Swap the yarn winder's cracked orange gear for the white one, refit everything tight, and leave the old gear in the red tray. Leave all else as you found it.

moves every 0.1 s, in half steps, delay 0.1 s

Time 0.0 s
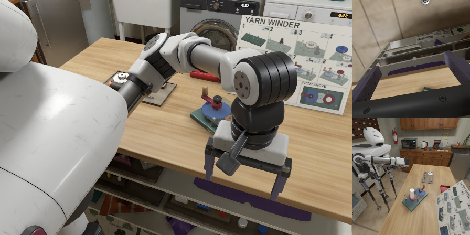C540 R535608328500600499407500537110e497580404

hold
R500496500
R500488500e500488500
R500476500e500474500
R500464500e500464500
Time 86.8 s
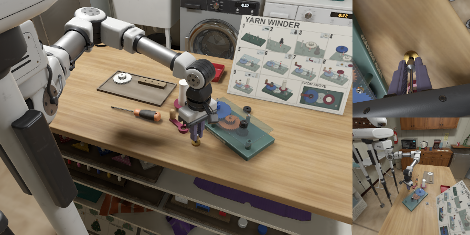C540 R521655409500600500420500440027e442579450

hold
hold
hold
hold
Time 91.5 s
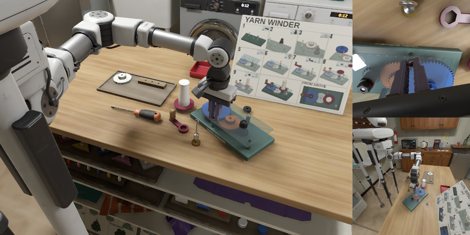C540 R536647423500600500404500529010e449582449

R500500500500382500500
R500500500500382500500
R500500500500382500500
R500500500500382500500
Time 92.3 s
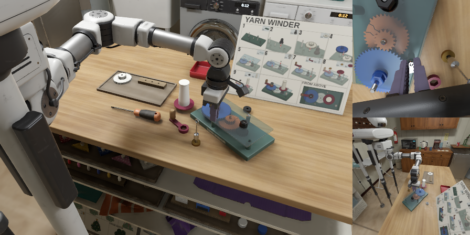C540 R535647423500600500477500403010e449583449

R500500500499382498500
R500500500501382498500
R502500499500382500500
R502500499500382500500
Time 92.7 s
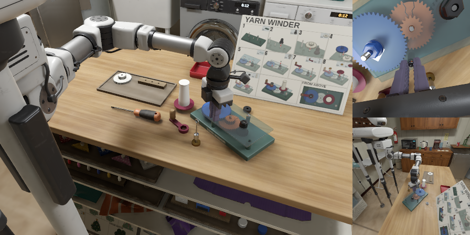C540 R535647423500600500559500419010e449585448

R502498499500382500500
R500498500499384498500
R500498500501384498500
R500498500502382499500
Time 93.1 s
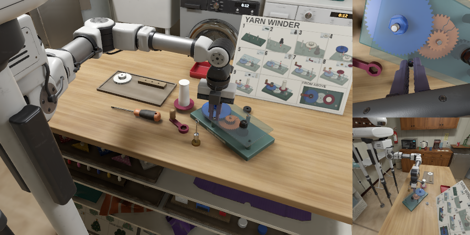C540 R535647423500600500600500493010e449586448

R500498500500382500500e502514499
R500498500500382500500
R500498500500390500507
R500500500500430500500
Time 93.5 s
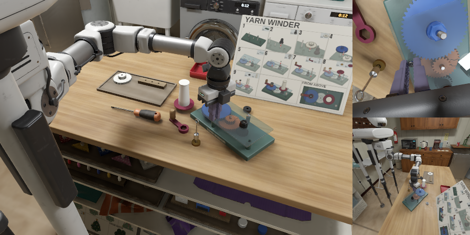C540 R535647423500600500566500575010e449588448

hold
R500500500500496500500
hold
hold
R500500500500550500500
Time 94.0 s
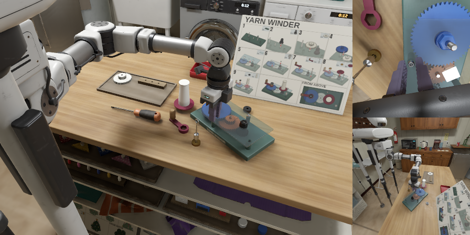C540 R536647423500600500563500578017e449588448

R500500500500600500500
R500500500500622500500
R500500500500622500500e500498500
R500500500500622500500
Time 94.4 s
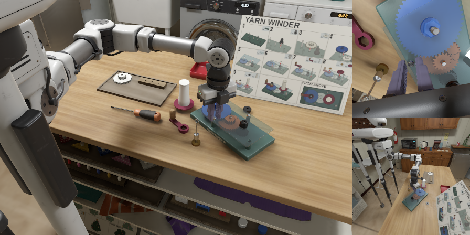C540 R536647423500600500600500509017e449587449

R500500500500622500500
R500500500501622502500
R500500500501622502500
R500500500500622500500
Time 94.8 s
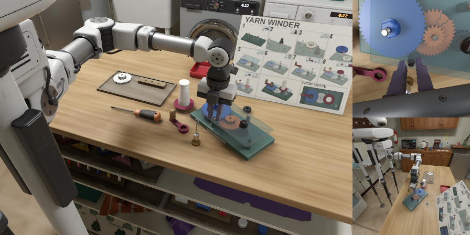C540 R536647423500600501576500436017e449585449

R500500500498622501500
R500500500498622501500e500500500
R500500500500622500500
R500500500500622500500
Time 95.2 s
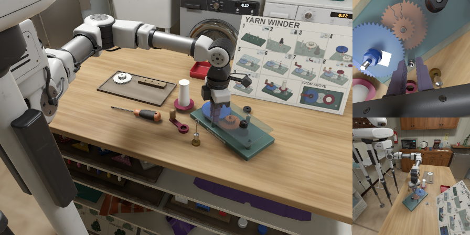C540 R536647423500600500497500400017e449584449

R500498500500622500500
R500500500500622500500
R500500500501622502500e504502499
R500500500501622502500
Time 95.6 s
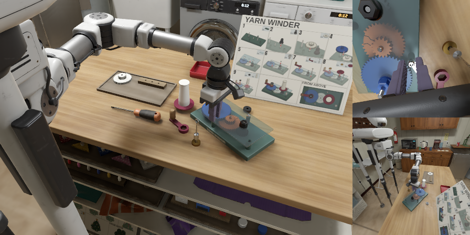C540 R536647423501600500420501440017e449583449

R500500500500622500500
R500500500500622500500
R500500500501622502500
R500500500501622502500
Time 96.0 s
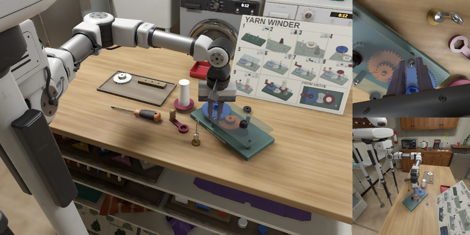C540 R536647423501600500403500526017e449581449

R500500500498614501491
R500500500498572501500
R500500500500526500500
hold
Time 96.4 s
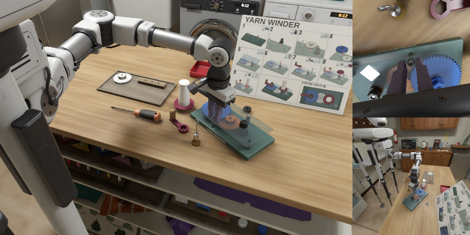C540 R536647423500600500439500579017e449581449

hold
R500500500500500500500
R500500500500492500500
R500500500500450500497e500506500
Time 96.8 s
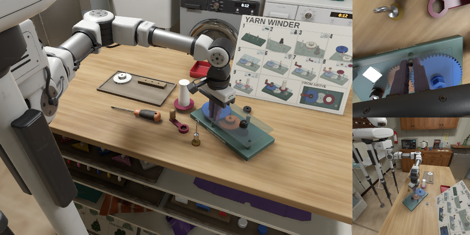C540 R536647423500600500439500579010e449581449

R500500500500406500500
R500500500500382500500
R500500500500378500500
R500500500500378500500
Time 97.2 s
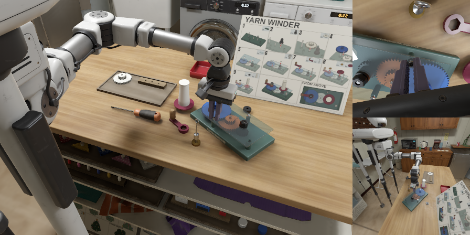C540 R536647423500600500403500522009e449581449

R500500500501378498500
R500500500502378499500
R500500500500378500500
R500500500499378498500
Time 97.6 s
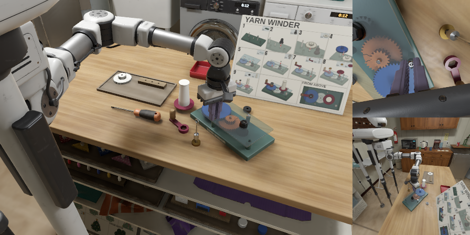C540 R536647423500600500429500429009e449581449

R500500500499378498500
R500500500500378500500
R500500500500378500500
R500500500502378499500
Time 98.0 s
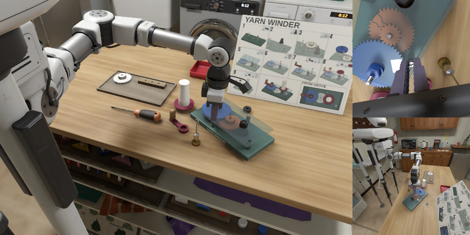C540 R536647423500600500500500400009e449581449

R500500500502378499500
R500500500500378500500
R500500500500378500500
R500500500502378499500
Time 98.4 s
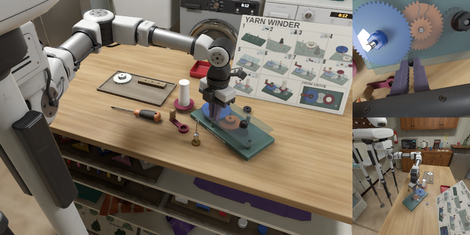C540 R536647423500600500578500438009e449580449

R500500500502378499500
R500500500500378500500
R500500500500378500500
R500500500500378500500
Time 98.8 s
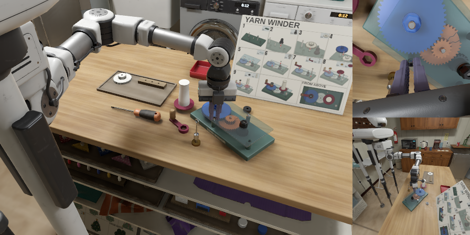C540 R536647423500600500597500523009e449580449

R500500500502386499508
R500500500500428500500
R500500500500472500500
hold
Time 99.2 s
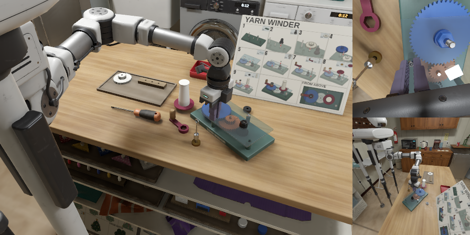C540 R536647423500600500563500577011e449579449

hold
hold
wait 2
R500500500500550500500
R500500500500600500500
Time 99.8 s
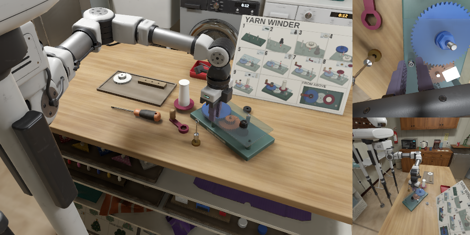C540 R536647423500600500566500576017e449579449

R500500500500622500500
R500500500500622500500
R500500500500622500500
R500500500501622502500
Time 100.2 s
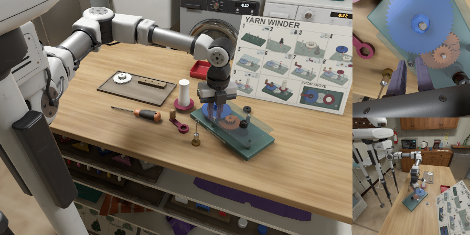C540 R536647423501600500600499498017e449578449

R500500500501622502500
R500500500500622500500
R500500500498622501500
R500500500500622500500
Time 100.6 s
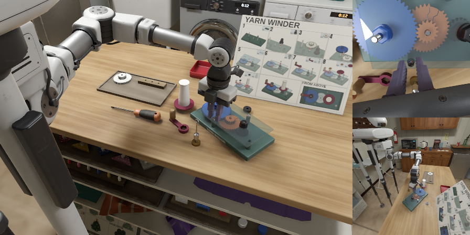C540 R536647423500600500560500420017e449578449

R500500500500622500500
R500500500500622500500
R500500500501622502500
R500500500501622502500
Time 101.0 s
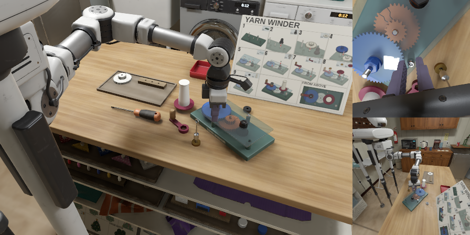C540 R536647423500600501464501407017e450578449

R500500500498622501500
R500500500498622501500
R500500500500622500500
R500500500500622500500
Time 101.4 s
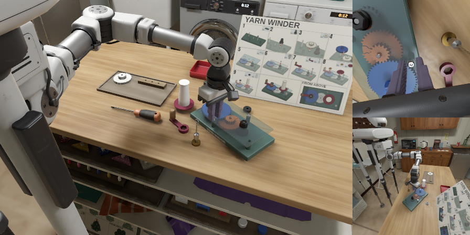C540 R536647423501600500405501470017e449577449

R500500500501622502500
R500500500501622502500
R500500500500622500500e499532502
R500500500500614500491
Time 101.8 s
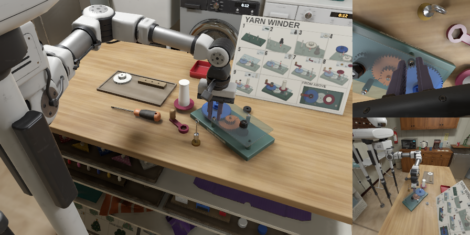C540 R536647423500600501411500547017e449580449

R500502500500572500500
hold
R500500500500504500500
hold
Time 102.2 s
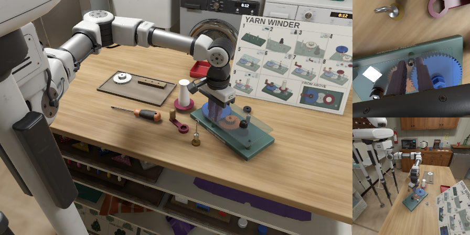C540 R536647423501600500439500579013e449581449

hold
R500500500500492500497
R500500500500450500500
R500500500500404500500
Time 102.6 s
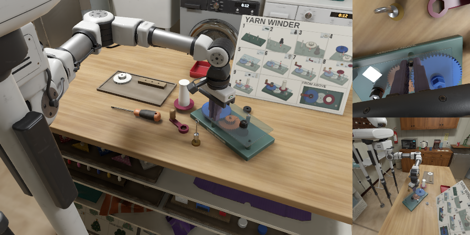C540 R536647423501600500435500576009e449581449

R500500500500382500500
R500500500500378500500
R500500500500378500500
R500500500499378498500
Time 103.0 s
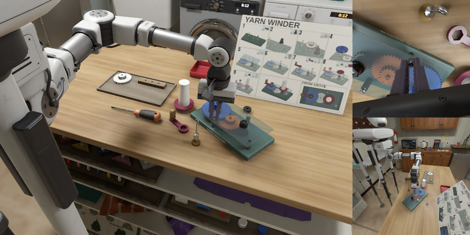C540 R536647423500600500400500500009e449580449

R500500500499378498500
R500500500500378500500
R500500500500378500500
R500500500502378499500
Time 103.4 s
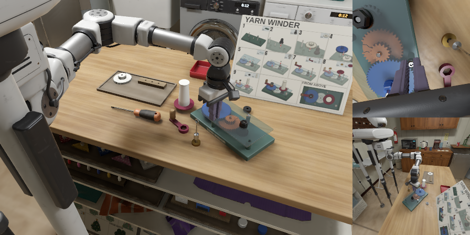C540 R536647423500600500438500422009e449580449

R500500500502378499500
R500500500500378500500
R500500500499378498500
R500500500499378498500
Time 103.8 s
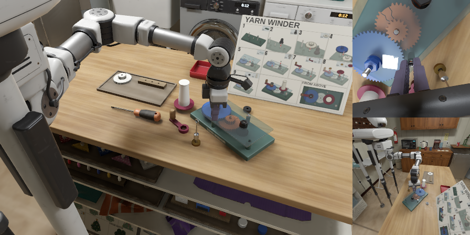C540 R536647423500600500522500403009e449579449

R500500500500378500500
R500500500500378500500
R500500500500378500500
R500500500500378500500
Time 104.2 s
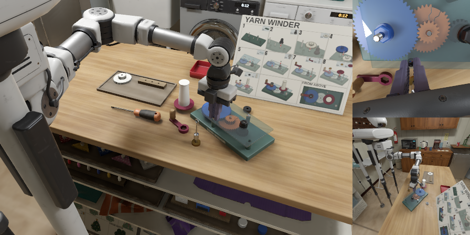C540 R536647423500600500594500467009e449579449

R500500500500378500500
R500500500502378499500
R500500500502378499500
R502500499500386500508
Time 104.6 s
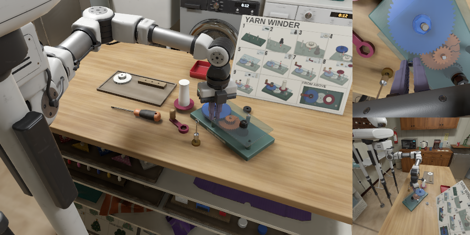C540 R536647423500600501584499554009e449578449

R502500499500428500500
R502500499500472500500
Re491584498
Re491584498
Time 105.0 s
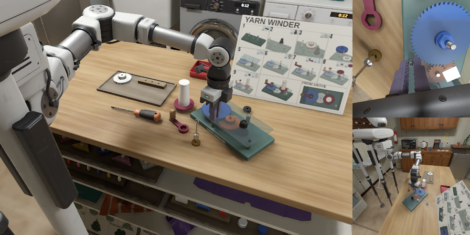C540 R536647423500600500563500578017e450577448

hold
hold
hold
hold
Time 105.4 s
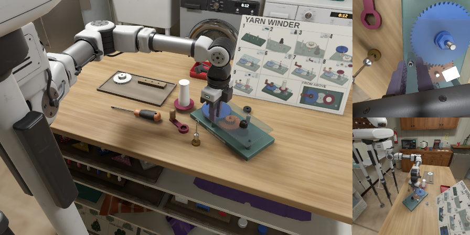C540 R536646423500600500563500578017e449588448

hold
R500500500500550500500
R500500500500600500500
R500500500500620500500
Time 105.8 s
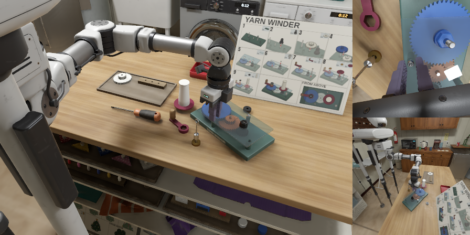C540 R536647423500600500580500560017e449587449

R498500501500622500500
R498500501500622500500
R500500500501622502500
R500500500501622502500
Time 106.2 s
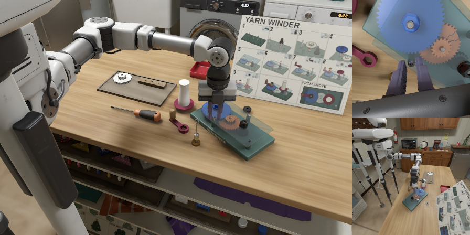C540 R536647423500600501594500465017e449585449

R500500500498622501500e498498501
R500500500498622501500
R500500500500622500500
R500500500500622500500
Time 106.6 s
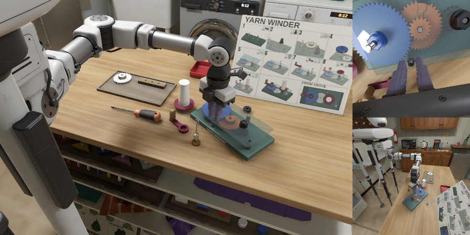C540 R536647423500600500541500409017e449584449

R500500500500622500500
R500500500500622500500
R500500500500622500500
R500500500500622500500
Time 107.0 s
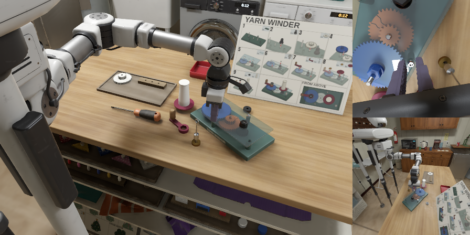C540 R536647423501600500444501417017e449582449

R500500500501622502500e502502499
R500500500501622502500
R500500500498622501500
R500500500498622501500
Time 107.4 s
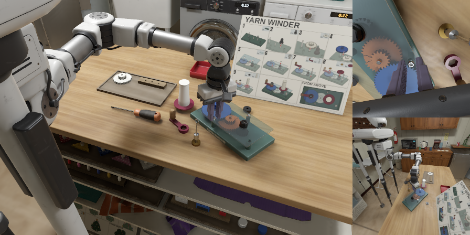C540 R536647423500600500400500492017e449582449

R500500500500622500500
R500500500500622500500
R500500500501614502491
R500500500501572502500
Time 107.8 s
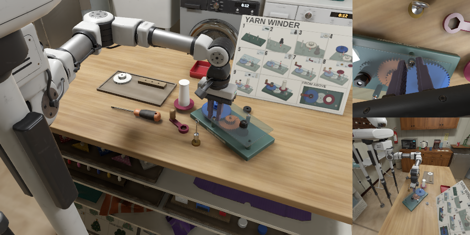C540 R536647423500600500423500564017e449581449

R500500500500528500500
hold
hold
hold
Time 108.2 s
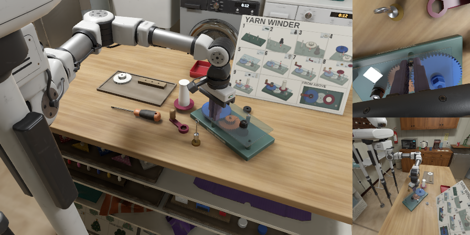C540 R535647423500600500440500580010e449581449

R500500500500490500497
R500500500500450500505
R500500500500406500500
R500500500502382499500
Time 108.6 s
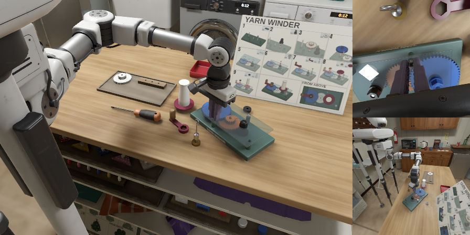C540 R536647423500600500416500553009e449581449

R500500500502378499500
R500500500499378498500
R500500500499378498500
R500500500500378500500
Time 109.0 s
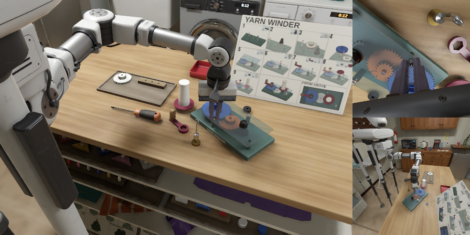C540 R536646423500600500402501478009e449580449

R500500500500378500500
R500500500500378500500
R500500500500378500500
R500500500500378500500
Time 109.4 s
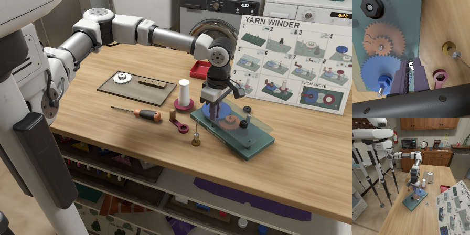C540 R536646423500600500457500410009e449579449

R500500500502378499500
R500500500502378499500
R500500500501378498500
R500500500499378498500
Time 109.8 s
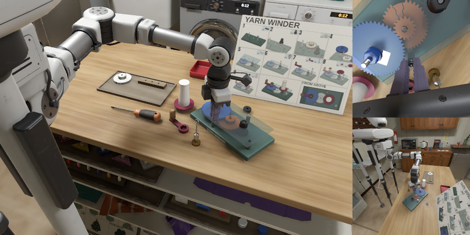C540 R536646423500600500553500415009e449578449

R500500500500378500500
R500500500500378500500
R500500500500378500500
R500500500500378500500
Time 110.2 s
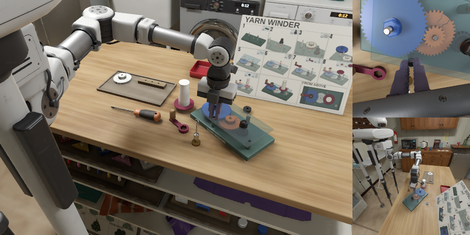C540 R536646423500600500598500478009e449577449

R500500500500378500500
R502500499502378499500
R502500499502386499510
R502500499499428498508
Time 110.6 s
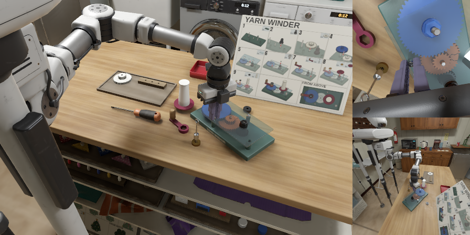C540 R536646423500600501578500562009e450576448

R500500500499474498500
R500500500500496500500
hold
hold
